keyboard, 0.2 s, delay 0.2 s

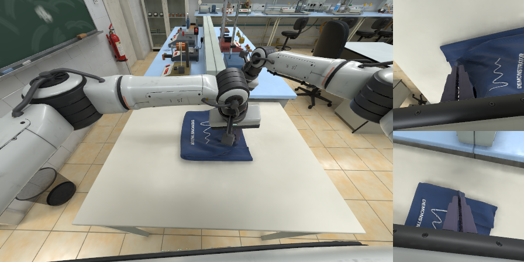R 142 386 565, -30 88 37, 95 26 15, 5. L 145 375 307, 30 92 27, -95 26 17, 3. Base. Head -3 48. Camera 1333, 0 74 67, 100 0 0

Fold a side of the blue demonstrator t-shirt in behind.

R> d13 f13 x1 L> d14 f14 e1 x1
